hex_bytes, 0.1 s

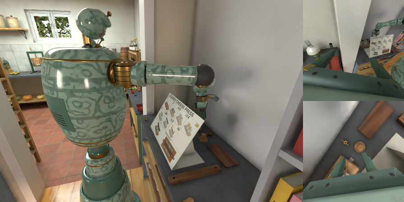R 336 447 801, 19 98 -10, -42 -2 -91, 51. L -326 92 1243, 89 45 -11, -17 10 -98, 110. Base. Camera 593, 0 38 93, 100 1 0

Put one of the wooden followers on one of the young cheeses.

80782B82E7D47EA8E1894800800800800800800000800800800
